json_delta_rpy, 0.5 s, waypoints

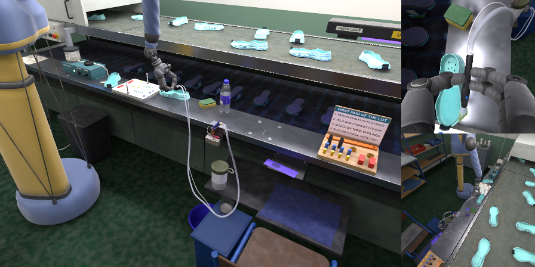R 188 -863 845, -3 -47 -88, -86 46 -22, 6, tips 0 -16 158, 15 13 159, -15 12 160. Base. Camera -1419 -1101 1562, 83 3 -55, 4 -100 1

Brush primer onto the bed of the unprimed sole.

{"arm": {"position": {"x": -53.1, "y": -47.4, "z": -11.8}, "rotation": {"roll": 10.6, "pitch": -1.5, "yaw": -9.7}, "grip": 0.00, "thumb": {"thumb_x": 0.0, "thumb_y": 17.7, "thumb_z": -12.7}, "index": {"index_x": 0.0, "index_y": -16.0, "index_z": -10.6}, "middle": {"middle_x": 0.0, "middle_y": -13.0, "middle_z": -6.9}}}
